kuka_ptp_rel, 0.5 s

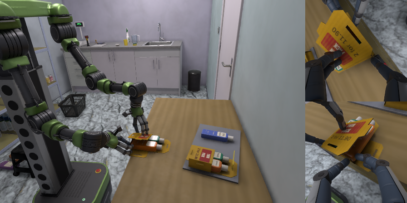R joints 23 5 91 63 -103 30, 569 -233 825, 64 41 -65, 50 -86 -5, 22, tips 0 -24 145, 12 6 144, -12 24 146. L joints -30 36 61 2 -110 -20, 610 -133 845, 24 -44 -86, -59 64 -49, 69, tips 0 44 146, 12 -42 146, -12 -42 147. Torso joints 601. Base. Camera 813 -982 1435, -14 89 -43, 99 13 -5

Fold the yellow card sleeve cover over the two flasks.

R: PTP_REL {A1 -3.22, A2 3.39, A3 -0.26, A4 -5.80, A5 -4.39, A6 7.47}
R: GRIP(15.9)
R: SET_thumb({thumb_x 0.0, thumb_y -1.1, thumb_z 0.6})
R: SET_index({index_x 0.0, index_y -6.3, index_z -1.0})
R: SET_middle({middle_x 0.0, middle_y 3.6, middle_z 0.8})
L: PTP_REL {A1 -0.02, A2 -0.08, A3 0.19, A4 -0.01, A5 -0.08, A6 0.02}
L: GRIP(69.2)
L: SET_index({index_x 0.0, index_y -0.9, index_z 0.1})
